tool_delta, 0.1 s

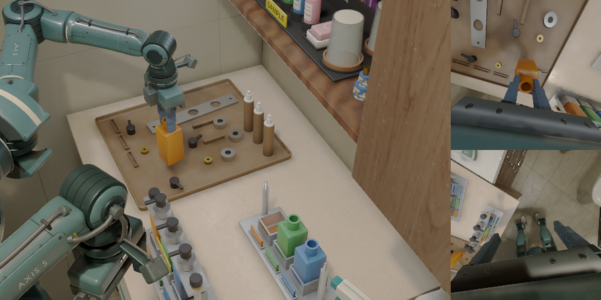R -162 710 472, 0 100 0, -39 0 -92, 110. L -154 903 1086, 0 100 1, 53 0 -85, 26. Base. Camera 1063, -1 67 74, 100 2 0

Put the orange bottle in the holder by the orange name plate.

R500500500 L508557492500500494496 B500500500
